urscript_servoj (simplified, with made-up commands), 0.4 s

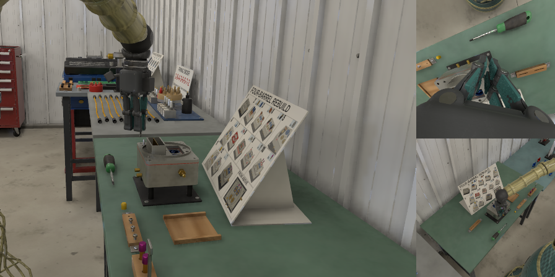R joints 129 48 54 128 -72 -73 -75, 567 -173 163, -1 -2 -100, 59 81 -2, 8. Torso joints 588. Base. Camera 447 -1246 413, 28 92 -26, 96 -28 6
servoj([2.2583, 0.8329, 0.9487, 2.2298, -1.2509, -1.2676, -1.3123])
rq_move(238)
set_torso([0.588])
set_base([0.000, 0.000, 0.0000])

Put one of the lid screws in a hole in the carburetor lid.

servoj([2.2445, 0.8278, 0.9403, 2.2333, -1.2717, -1.2435, -1.3025])
rq_move(255)
set_base([0.000, 0.000, 0.0006])
